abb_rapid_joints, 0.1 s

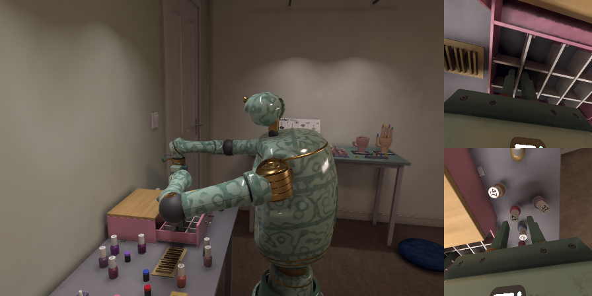R joints 85 42 -71 87 118 -119 -97, 568 -259 110, 1 0 -100, 0 -100 0, 38. L joints 87 20 -89 100 110 -107 -65, 457 38 47, -1 -1 -100, 1 -100 0, 15. Torso joints 251. Base. Camera 97 1113 661, 17 -96 -23, -98 -18 1
T_ROB_R: MoveAbsJ [85.1,42.2,-70.7,87.2,117.8,-119.4,-97.1], vmax, fine, tool0;
T_ROB_R: g_MoveTo 38.0;
T_ROB_L: MoveAbsJ [86.7,19.6,-89.5,100.3,109.8,-106.6,-64.6], vmax, fine, tool0;
T_ROB_L: g_MoveTo 14.9;
Set_torso [251.3];
Set_base [0.0,0.0,0.0];

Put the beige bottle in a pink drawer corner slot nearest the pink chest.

T_ROB_L: MoveAbsJ [87.2,19.6,-89.5,100.6,110.4,-106.8,-64.3], vmax, fine, tool0;
Set_base [-0.1,0.0,0.0];
